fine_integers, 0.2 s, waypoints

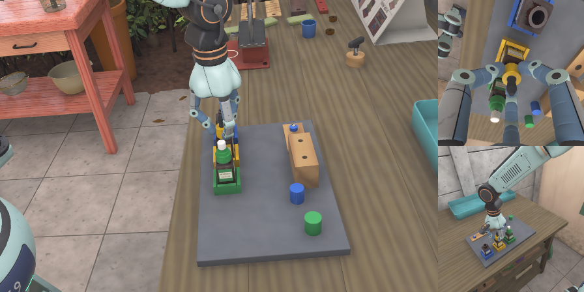R 367 337 923, 0 0 -100, 99 13 0, 22, tips 0 -18 148, 17 9 148, -17 11 147. Camera 624 -333 1423, -30 74 -60, 95 28 -12
36677,33745,92283,20669,23612,-16,2231,0,-1801,14770,1695,936,14786,-1705,1065,14693

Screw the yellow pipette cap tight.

36752,33755,92251,25644,18091,-31,629,0,-768,14208,295,189,13973,-612,313,14043
